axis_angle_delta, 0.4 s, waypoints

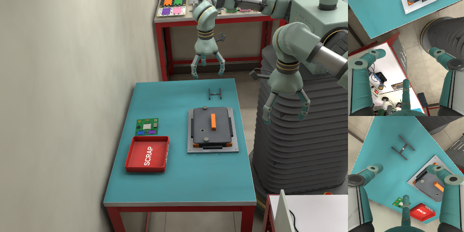R 489 -7 153, 0 0 -100, 0 100 0, 103, tips 0 -63 147, 50 29 147, -50 29 147. L 340 397 215, 0 0 -100, 0 -100 0, 102, tips 0 63 147, 49 -29 147, -50 -29 147. Base. Camera 698 1122 825, -4 -79 -62, -99 11 -9

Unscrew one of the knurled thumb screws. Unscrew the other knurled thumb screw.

right position: 0.0 -0.1 0.1; gripper: 7.1; thumb: 0.0 1.3 0.0; index: -1.6 -1.0 -0.6; middle: 1.6 -1.0 -0.6
left position: -0.1 -0.1 0.1; gripper: 7.1; thumb: 0.0 -1.3 0.0; index: -1.6 1.0 -0.7; middle: 1.6 0.9 -0.6
